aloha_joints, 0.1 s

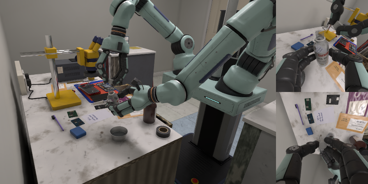R joints 11 44 47 92 -79 73 -136, 664 -60 215, 25 10 -96, -96 16 -24, 12, tips 0 -19 176, 15 15 177, -15 16 178. L joints 10 48 11 112 93 39 -65, 661 -23 126, 43 -82 -39, -74 -56 37, 36, tips 0 29 176, 15 -29 178, -15 -29 178. Torso joints 456. Camera 975 577 459, -54 -75 -39, -82 57 5
[0.168, 0.834, 0.201, 1.959, 1.617, 0.689, -1.130, 0.23, 0.000, 0.029, 0.176, 0.015, -0.029, 0.178, -0.015, -0.029, 0.178, 0.186, 0.761, 0.815, 1.613, -1.379, 1.271, -2.379, 0.08, 0.000, -0.019, 0.176, 0.015, 0.015, 0.177, -0.015, 0.016, 0.178, 0.456]

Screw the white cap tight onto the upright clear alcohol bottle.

[0.174, 0.876, 0.206, 1.904, 1.533, 0.716, -1.230, 0.14, 0.000, 0.000, 0.164, 0.015, -0.006, 0.170, -0.015, -0.006, 0.170, 0.186, 0.761, 0.815, 1.613, -1.380, 1.271, -2.379, 0.00, 0.000, -0.001, 0.169, 0.015, 0.001, 0.172, -0.015, 0.001, 0.172, 0.456]
